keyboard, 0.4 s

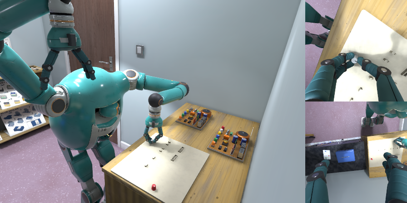R -241 176 542, 0 100 0, 61 0 79, 126, tips 0 -75 146, 12 74 147, -12 74 147. L 33 595 847, 0 100 0, 99 0 -11, 5, tips 0 11 145, 12 -12 146, -12 -12 147. Base. Camera 624, 2 40 92, 100 -5 0

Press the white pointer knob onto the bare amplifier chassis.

L> r3 w1 x5 thumb 0 1 0 middle 0 1 0
